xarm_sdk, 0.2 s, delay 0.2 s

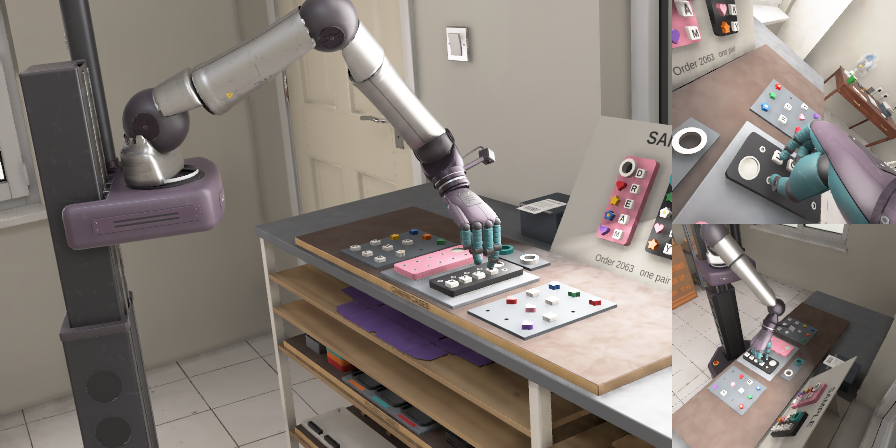R 613 -72 65, 1 -2 -100, 32 -95 2, 12, tips 15 27 125, 15 65 125, 6 43 74, -10 41 66, -21 39 59. Base. Camera 145 -1604 639, 12 95 -29, 98 -16 -10
arm.set_servo_cartesian([613.3, -71.8, 64.6, 178.8, -0.4, 18.6])
arm.set_gripper_position(106)
arm.move_thumb(15.3, 27.1, 124.8)
arm.move_index(15.0, 65.0, 124.5)
arm.move_middle(6.1, 43.2, 73.8)
arm.move_ring(-10.0, 40.6, 65.7)
arm.move_little(-20.9, 38.6, 59.0)
base.move(0.0, 0.0, 0.0)

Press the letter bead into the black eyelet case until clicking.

arm.set_servo_cartesian([608.9, -64.3, 72.7, 180.0, 0.0, 18.8])
arm.set_gripper_position(119)
arm.move_thumb(15.2, 27.3, 124.8)
arm.move_index(15.0, 67.6, 125.7)
arm.move_middle(6.0, 43.3, 74.0)
arm.move_ring(-10.0, 40.6, 65.9)
arm.move_little(-20.5, 38.6, 59.1)
base.move(0.1, 0.0, 0.0)
